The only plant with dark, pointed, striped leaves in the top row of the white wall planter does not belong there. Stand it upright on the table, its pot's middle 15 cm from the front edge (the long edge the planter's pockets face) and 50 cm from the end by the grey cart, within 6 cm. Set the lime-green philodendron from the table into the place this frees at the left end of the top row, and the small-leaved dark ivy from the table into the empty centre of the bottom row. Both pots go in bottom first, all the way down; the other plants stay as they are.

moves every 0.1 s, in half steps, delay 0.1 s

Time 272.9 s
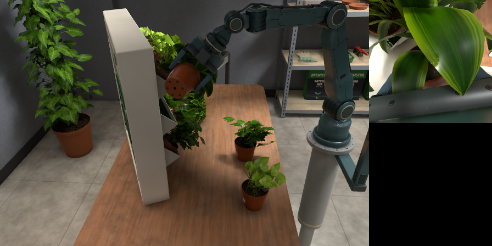C532 R493598470432574500571565472095

R504494495
R503492497
hold
R503492497
R501492496
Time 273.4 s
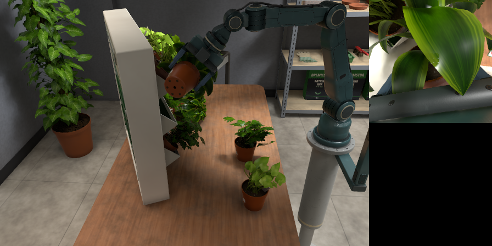C532 R493597470433574499571564472095

R501492496
R501492496
R503490497
hold
R501492496
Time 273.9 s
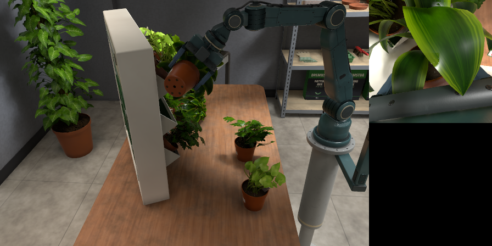C532 R492596471433575499572564472095

hold
R501494496
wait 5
R503494497
hold
hold
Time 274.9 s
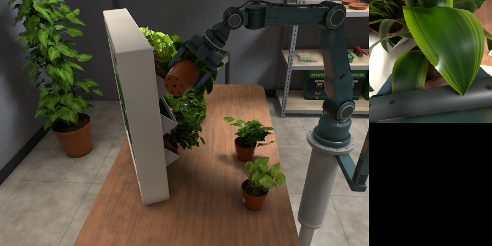C532 R492596471433575499572564472095

hold
R504494495
hold
hold
hold
hold
R504494495
hold
R505494494
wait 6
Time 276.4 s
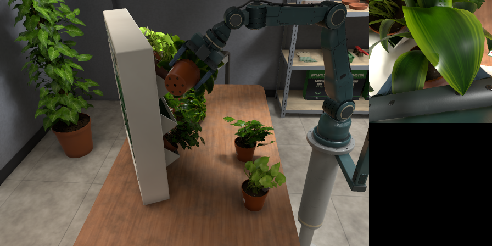C532 R493596471433574500571564472095

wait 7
R502494494
hold
hold
R505494494
hold
hold
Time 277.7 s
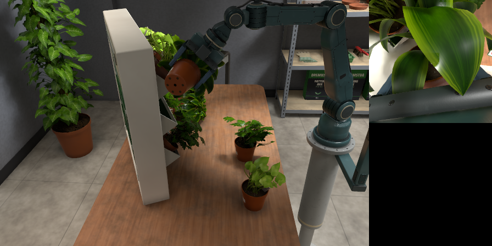C532 R493595471433574500571564472095

hold
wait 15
R502496494
hold
hold
hold
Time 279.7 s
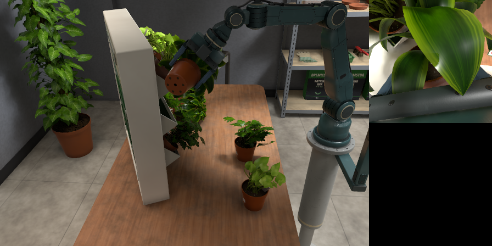C532 R493595470433574500571564472095

R504496495
hold
hold
hold
R502496494
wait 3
R504496495
hold
R501498498
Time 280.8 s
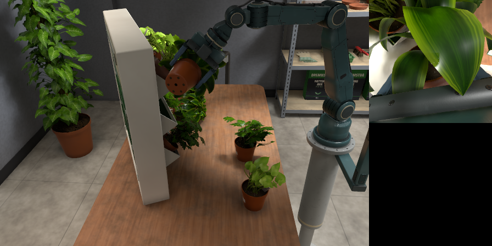C532 R494595470433574499572564472095

hold
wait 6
R501498498
hold
R501500496
R502500494
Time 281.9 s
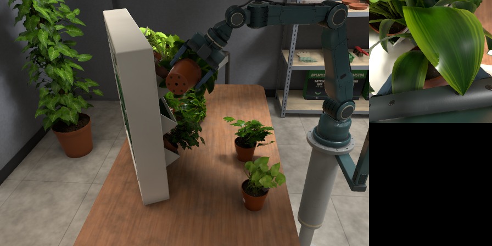C532 R494595470433574499571564472095

R504500493
R504500493
R504500493
R504500493
hold
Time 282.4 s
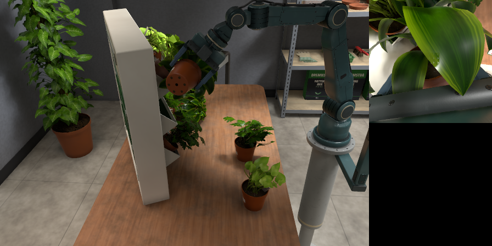C532 R494595469433574499571565472095

R504498493
hold
R504498495
hold
hold
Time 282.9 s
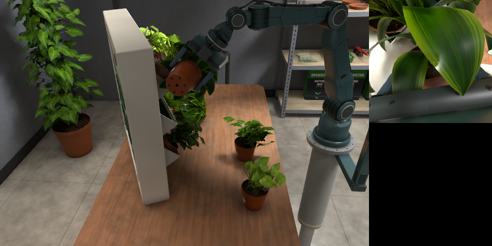C532 R494595468433574499571564472095

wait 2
R503500497
R501500496
R501500496
R500500494
hold
R501502496
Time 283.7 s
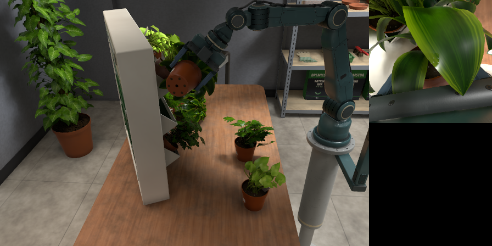C532 R494595467433574499571564472095

R500502497
hold
R500500494
hold
R500502494
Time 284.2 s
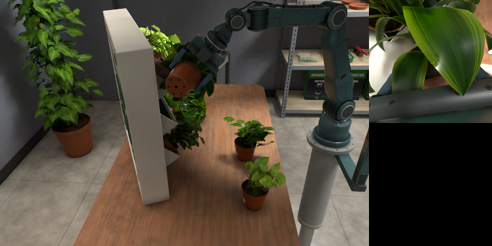C532 R493596467433574499571564472095

hold
hold
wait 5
R500500497
hold
R501500496
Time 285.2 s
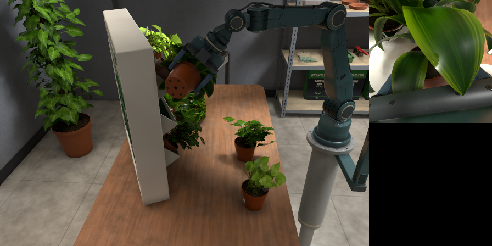C532 R493596466433574499571564472095

R501500496
R500500494
hold
R501500496
R501502496
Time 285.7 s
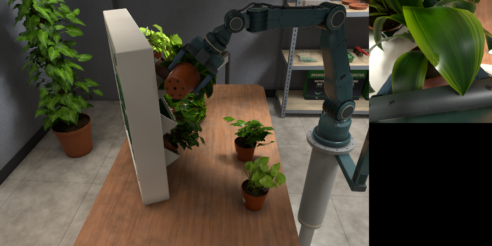C532 R492597466433574499571564472095

R500502494
hold
R500500494
R500500494
hold
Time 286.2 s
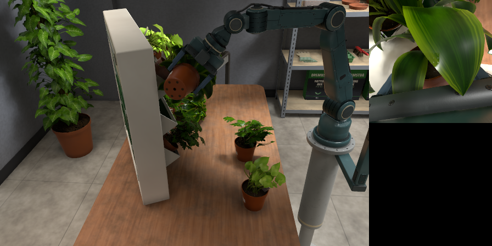C532 R492597465433574500571564472095

R500500494
hold
R501500496
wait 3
R503500497
hold
R505502497
hold
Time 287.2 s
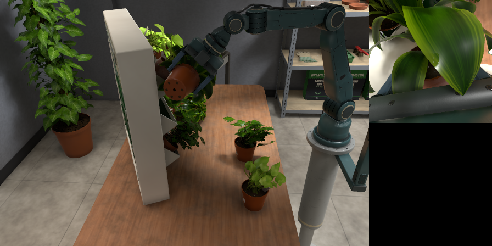C532 R492597465433574500571564472095

R505502497
R505500497
R507502498
hold
R507502498
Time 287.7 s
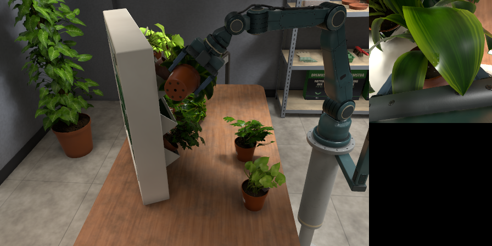C532 R493598465433574500571565472095

hold
R507500498
R507502498
hold
hold
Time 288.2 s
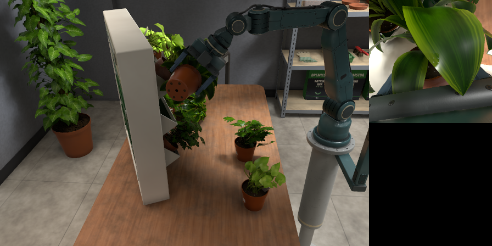C532 R494598466432574499571565472095

hold
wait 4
R504502498
hold
R507502498
hold
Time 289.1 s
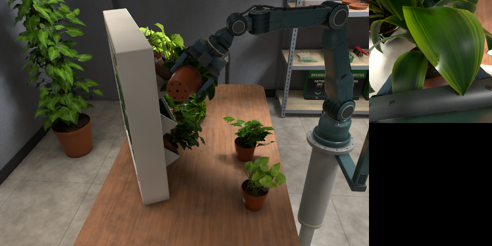C532 R494599466432574499571565472095

R505500497
R505500497
hold
R505500497
R505502497
